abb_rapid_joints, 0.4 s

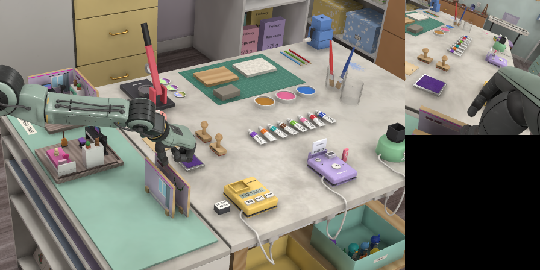R joints 16 25 61 31 -59 -29, 718 -53 910, -2 26 -96, 99 14 2, 7, tips 20 37 148, 21 75 150, 8 52 90, -13 48 79. Torso joints 821. Camera 251 -1519 1951, 30 79 -53, 95 -32 5
MoveAbsJ [15.9,25.0,61.4,31.4,-58.6,-29.2], vmax, fine, tool0;
g_MoveTo 7.2;
Set_thumb [19.6,37.3,148.4];
Set_index [21.3,74.9,149.8];
Set_middle [7.8,52.4,89.7];
Set_ring [-13.2,48.5,79.3];
Set_torso [820.9];

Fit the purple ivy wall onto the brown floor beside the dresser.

MoveAbsJ [15.9,25.9,58.4,31.8,-56.3,-30.5], vmax, fine, tool0;
Set_thumb [19.6,36.9,148.7];
Set_index [21.3,75.4,150.0];
Set_middle [7.7,51.7,89.2];
Set_ring [-13.7,48.5,79.6];
